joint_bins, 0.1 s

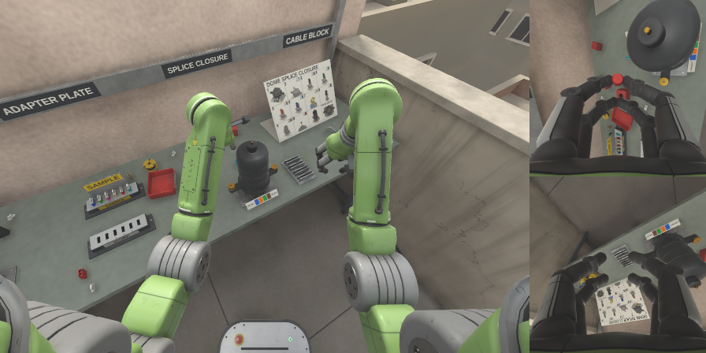R joints -1 -18 94 58 71 -161 -18, 520 -195 1137, 29 -1 -96, -1 100 -1, 30, tips 18 -23 146, 18 23 146, -18 23 146, -18 -23 146. L joints -11 -1 67 63 28 -113 66, 651 132 1115, 60 5 -80, -74 -35 -58, 10, tips 18 12 146, 18 -13 147, -18 -6 145, -18 5 146. Torso joints 770. Base. Head 0 52. Camera 109 0 1610, 61 0 -79, 0 -100 0

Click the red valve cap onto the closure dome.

128 128 128 128 128 128 128 61 128 128 128 128 128 128 128 128 128 128 128 128 128 133 133 120 136 124 148 0 128 128 128 128 128 128 128 128 128 128 128 128 128 128 128 128 128 128
